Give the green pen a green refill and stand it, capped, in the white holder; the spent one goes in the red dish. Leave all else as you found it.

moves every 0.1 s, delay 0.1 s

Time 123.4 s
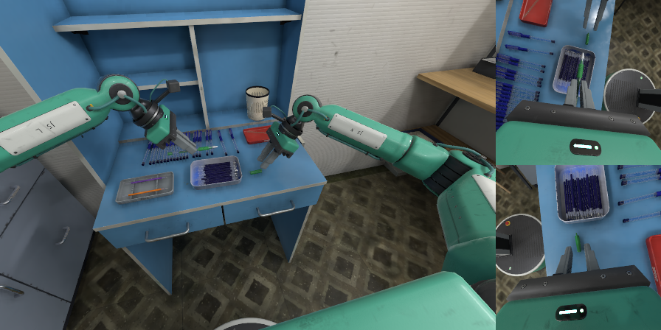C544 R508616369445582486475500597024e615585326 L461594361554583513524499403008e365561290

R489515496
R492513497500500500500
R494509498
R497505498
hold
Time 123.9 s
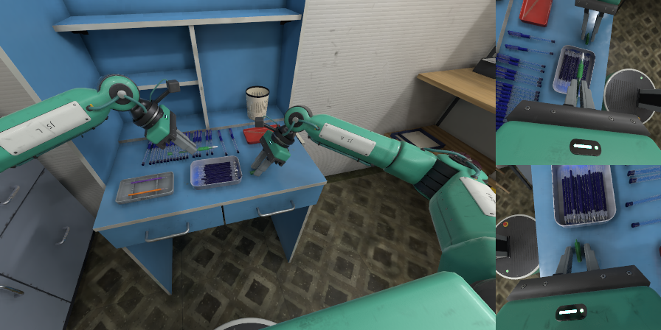C545 R504622368445582486475500597024e613588327 L461594361554583513524499403008e365561290

hold
hold
R499499499500500500476
hold
R500499499
hold
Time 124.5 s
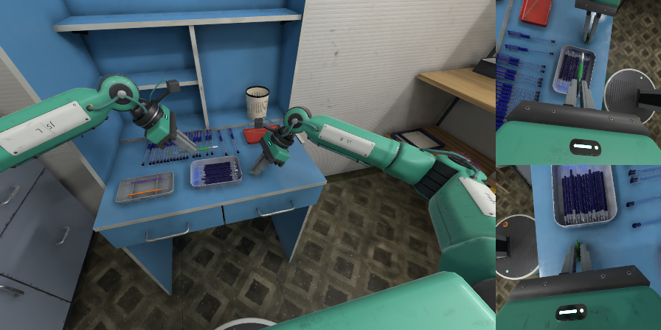C545 R504622368445582486475500597009e613588327 L461594361554583513524499403008e365561290

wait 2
R500490499
R499479499
R497465500
R493457500
R482452501500500501500
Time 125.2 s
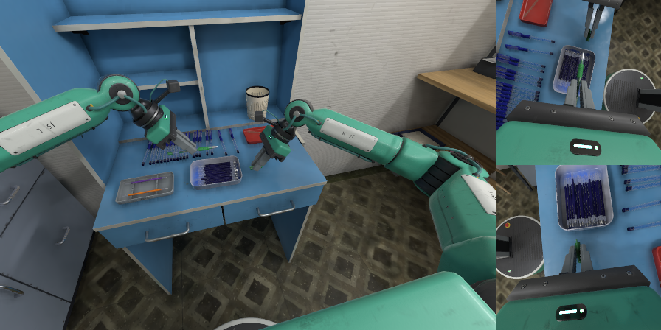C545 R503612368445582486475500597009e612584329 L461594361554583513524499403008e365561290

R470452501
R463462499499500501500
R461473497499500501500
R468486496500501501500
R477494495
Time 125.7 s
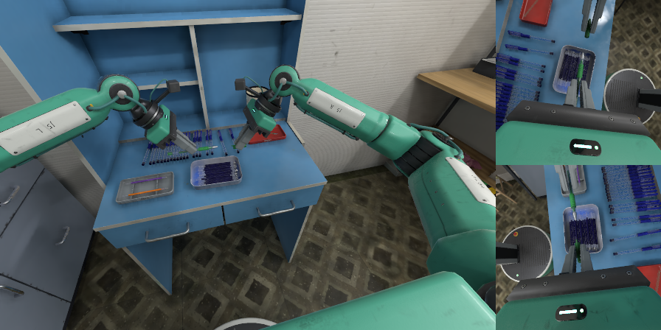C545 R487593368443581485475501597009e597578338 L461594361554583513524499403008e365561290

R489498496
hold
R500499499
hold
hold
R500499499
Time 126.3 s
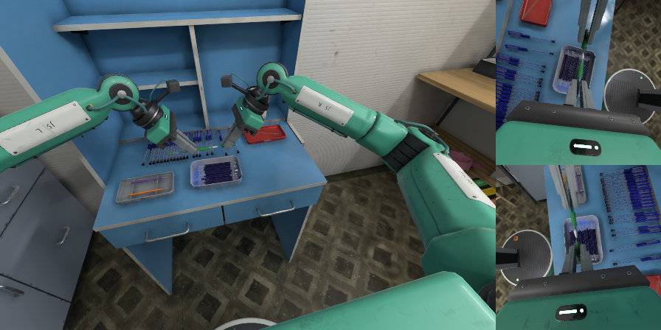C545 R483592367443581486476500597009e595578339 L461594360554583513524499403008e365561290

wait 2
R496499497500507501500e502496500
R492499495500514501500e502495500
R491498493501516500500e501498500
R492499494500513500500e500500500
R493499495500508500500
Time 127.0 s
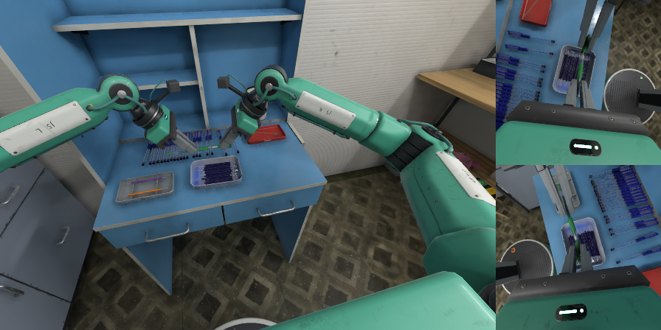C544 R479592365441581497495500600009e596576339 L461594360554583513524499403008e365561290

R495499496
R497499497
R498499499
R498499500
R498499501
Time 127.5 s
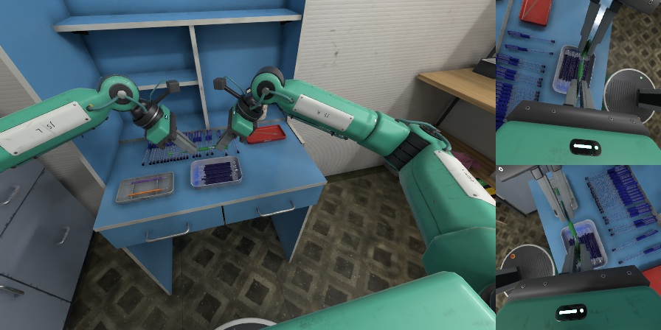C545 R478592365441581499498500600009e595576339 L461594360554583513524499403008e365561290

R498499501500499500500
R498499500500498500500
R499499500500494500500
R499499500500490501500
R499499500500486501500
